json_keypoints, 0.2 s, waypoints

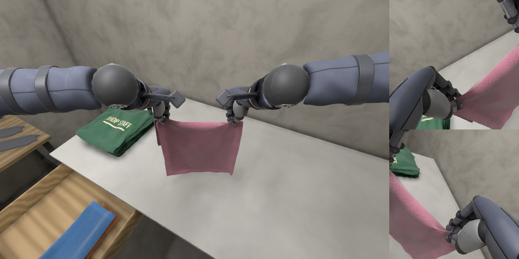R 512 -111 1163, 13 3 -99, 96 24 13, 1, tips 14 32 123, 21 46 124, 4 48 126, -12 47 122, -28 49 110. L 511 90 1164, 14 -3 -99, -96 24 -14, 1, tips 16 -35 125, 21 -52 126, 3 -51 125, -13 -47 122, -28 -49 110. Base. Head 0 45. Camera 132 0 1495, 71 0 -71, 0 -100 0
{"right": {"points": [496.7, -115.4, 1282.0, 502.3, -113.7, 1161.7, 522.0, -108.8, 1164.4], "thumb": [14.3, 31.6, 123.4], "index": [21.0, 46.4, 124.3], "middle": [3.5, 47.8, 125.9], "ring": [-12.4, 47.4, 121.9], "little": [-28.1, 49.2, 109.6]}, "left": {"points": [494.9, 92.6, 1282.8, 501.0, 92.1, 1162.4, 521.4, 87.0, 1165.4], "thumb": [16.2, -35.3, 124.9], "index": [20.6, -52.1, 126.1], "middle": [3.4, -50.9, 125.1], "ring": [-12.6, -46.7, 121.7], "little": [-28.0, -49.4, 109.5]}, "base": [0.0, 0.0, 0.000], "head": [-0.001, 0.785]}

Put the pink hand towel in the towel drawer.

{"right": {"points": [496.5, -115.3, 1282.2, 502.3, -113.6, 1161.9, 521.6, -108.9, 1164.6], "thumb": [18.4, 59.0, 112.4], "index": [18.9, 30.7, 115.9], "middle": [4.9, 38.5, 120.6], "ring": [-12.4, 47.9, 121.9], "little": [-27.9, 50.0, 109.5]}, "left": {"points": [494.7, 92.7, 1282.9, 501.4, 92.1, 1162.6, 520.6, 87.3, 1165.4], "thumb": [19.4, -69.6, 108.6], "index": [19.2, -31.3, 117.1], "middle": [4.8, -43.0, 120.1], "ring": [-12.6, -46.6, 121.7], "little": [-27.9, -49.3, 109.5]}, "base": [5.9, 0.4, 0.126]}
